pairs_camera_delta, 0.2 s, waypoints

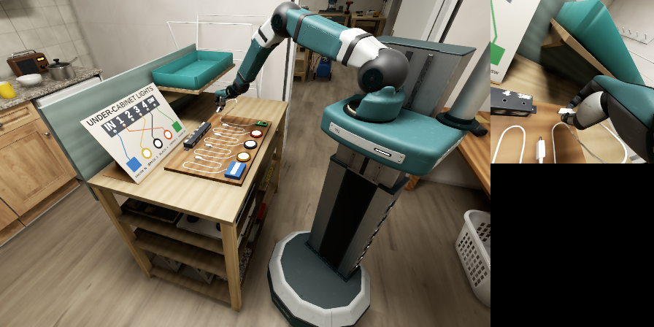R -140 -297 1221, -21 63 75, -59 -69 42, 2, tips 16 34 124, 16 57 126, 7 45 64. Base. Camera 644, -2 -78 -62

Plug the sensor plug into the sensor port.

position x=-9 y=+4 z=-7 rotation rx=+3.4 ry=-1.3 rz=-8.8 grip=-2 thumb thumb_x=+0 thumb_y=+7 thumb_z=-2 index index_x=+1 index_y=-7 index_z=-2 middle middle_x=+0 middle_y=-1 middle_z=+0 | base forward=+0 left=+0 turn_left=+0.0
